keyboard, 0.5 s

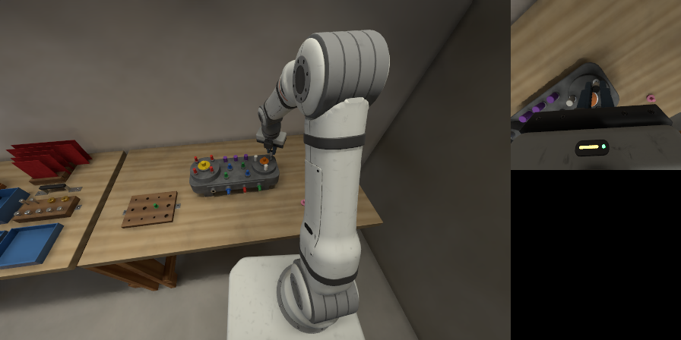R 72 555 586, 9 97 22, 93 -1 -37, 14. Base. Head -3 49. Camera 725, 0 76 65, 100 0 0

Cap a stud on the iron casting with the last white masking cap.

> f13 e1 x2
